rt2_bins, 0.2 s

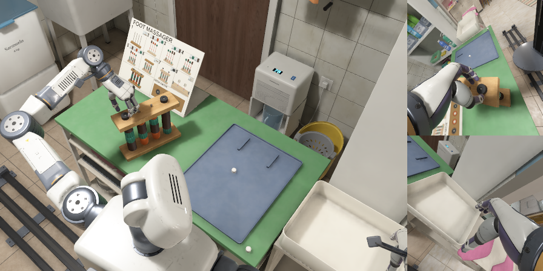R 354 -518 272, 0 0 -100, 100 0 0, 96, tips 15 -12 123, 21 106 124, 4 106 125, -13 107 122, -28 104 102. L 478 422 236, 0 0 -100, -7 100 0, 37, tips 18 -21 124, 24 -74 126, 5 -73 125, -10 -41 59, -22 -40 54. Base. Camera -203 -269 1186, 57 31 -76, 48 -88 0

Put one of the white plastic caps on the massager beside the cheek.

0 128 128 128 128 128 128 0 128 128 128 128 128 128 128 128 128 128 128 128 128 128 128 128 128 136 127 129 127 161 128 127 128 128 129 128 128 129 128 128 128 130 129 129 130 128 128 128
